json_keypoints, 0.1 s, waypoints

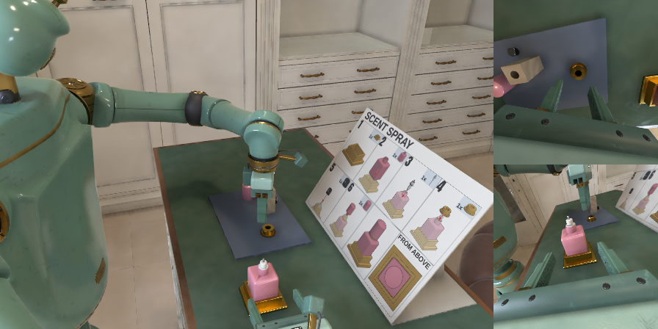R 510 -125 62, -23 95 -21, 97 24 0, 76. L 502 146 72, 0 1 -100, -12 -99 -1, 46. Base. Camera 448 -647 639, 2 87 -49, 100 -2 -1
{"right": {"points": [537.1, -238.9, 87.6, 462.9, -136.2, 62.4, 556.2, -113.6, 62.4]}, "left": {"points": [502.5, 145.0, 191.8, 498.5, 113.2, 71.6, 506.3, 178.3, 72.0]}, "base": [0.0, 0.0, 0.000]}

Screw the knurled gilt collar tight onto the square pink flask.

{"right": {"points": [525.3, -191.5, 68.7, 449.7, -89.7, 43.5, 542.7, -65.9, 43.6]}, "left": {"points": [515.8, 142.0, 156.6, 511.7, 109.5, 36.6, 520.1, 174.5, 36.6]}, "base": [0.1, -0.1, 0.000]}
